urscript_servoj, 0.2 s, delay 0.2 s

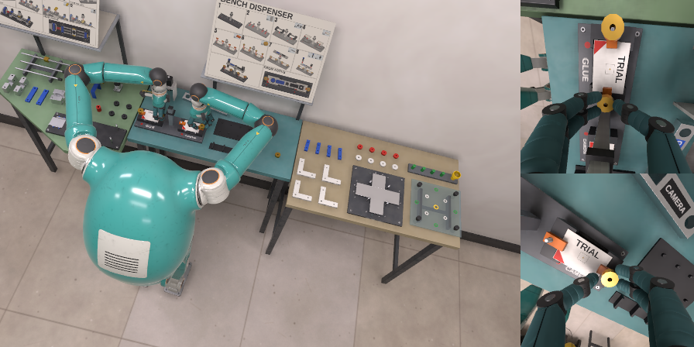R joints 110 53 -70 111 -89 94 -46, 465 -86 860, 3 -5 -100, 61 -79 6, 24, tips 0 -21 145, 12 20 147, -12 20 146. L joints 114 57 -76 108 -82 88 78, 468 95 862, -5 -1 -100, 100 4 -5, 15, tips 0 16 145, 12 -16 145, -12 -16 145. Torso joints 371. Base. Camera -600 -367 2462, 49 -1 -87, 21 -97 13
servoj([1.9214, 0.9334, -1.2207, 1.9318, -1.5556, 1.6451, -0.8020]) # right
rq_move(207) # right
set_thumb([0.000, -0.021, 0.145]) # right
set_index([0.012, 0.020, 0.147]) # right
set_middle([-0.012, 0.020, 0.146]) # right
servoj([1.9892, 0.9977, -1.3220, 1.8811, -1.4232, 1.5374, 1.3627]) # left
rq_move(225) # left
set_thumb([0.000, 0.016, 0.145]) # left
set_index([0.012, -0.016, 0.145]) # left
set_middle([-0.012, -0.016, 0.145]) # left
set_torso([0.371])
set_base([0.000, 0.000, 0.0000])

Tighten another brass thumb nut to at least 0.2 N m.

servoj([1.9019, 0.9737, -1.2066, 1.9716, -1.5659, 1.5997, -1.6975]) # right
rq_move(206) # right
set_index([0.012, 0.021, 0.147]) # right
servoj([1.9727, 0.9627, -1.2916, 1.8781, -1.4572, 1.5933, 0.5654]) # left
rq_move(255) # left
set_thumb([0.000, 0.010, 0.142]) # left
set_index([0.012, -0.011, 0.144]) # left
set_middle([-0.012, -0.011, 0.144]) # left
set_base([0.000, 0.000, -0.0002])
